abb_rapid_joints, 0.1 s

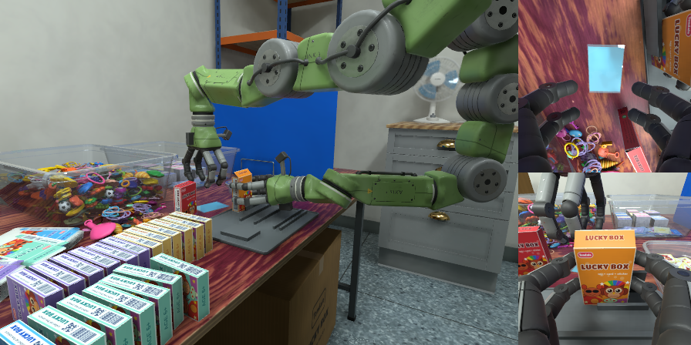R joints -35 -18 13 98 97 42 -27, 555 -37 59, 99 1 -15, 1 -100 1, 59, tips 18 -37 146, 18 38 146, -18 37 146, -18 -37 146. L joints -19 48 29 18 39 -116 43, 654 4 73, 0 0 -100, -97 25 0, 60, tips 18 38 139, 18 -38 139, -18 -38 139, -18 37 139. Torso joints 567. Base. Camera 98 622 269, 52 -83 -20, -85 -53 1
T_ROB_R: MoveAbsJ [-35.2,-17.9,12.6,97.5,96.8,42.0,-27.4], vmax, fine, tool0;
T_ROB_R: g_MoveTo 58.5;
T_ROB_R: Set_thumb [18.2,-36.7,146.2];
T_ROB_R: Set_index [18.4,37.8,146.4];
T_ROB_R: Set_middle [-18.4,37.5,146.2];
T_ROB_R: Set_ring [-18.4,-37.1,146.4];
T_ROB_L: MoveAbsJ [-18.6,47.9,28.9,18.1,39.0,-116.5,43.0], vmax, fine, tool0;
T_ROB_L: g_MoveTo 59.8;
T_ROB_L: Set_thumb [18.4,37.7,138.7];
T_ROB_L: Set_index [18.4,-38.0,138.7];
T_ROB_L: Set_middle [-18.4,-38.3,138.8];
T_ROB_L: Set_ring [-18.4,37.5,138.8];
Set_torso [566.7];
Set_base [0.0,0.0,0.0];

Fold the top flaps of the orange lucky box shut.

T_ROB_R: MoveAbsJ [-35.2,-17.8,12.5,97.5,96.8,41.9,-27.3], vmax, fine, tool0;
T_ROB_R: g_MoveTo 44.0;
T_ROB_R: Set_thumb [18.2,-33.1,145.6];
T_ROB_R: Set_index [18.4,33.4,146.3];
T_ROB_R: Set_middle [-18.4,33.3,146.4];
T_ROB_R: Set_ring [-18.4,-32.7,146.2];
T_ROB_L: MoveAbsJ [-18.6,48.4,25.0,18.8,36.8,-112.4,40.8], vmax, fine, tool0;
T_ROB_L: g_MoveTo 60.0;
T_ROB_L: Set_thumb [18.4,37.8,138.7];
T_ROB_L: Set_index [18.4,-38.2,139.0];
T_ROB_L: Set_middle [-18.4,-38.1,138.8];
T_ROB_L: Set_ring [-18.4,37.8,138.9];
Set_base [-0.1,0.0,0.0];
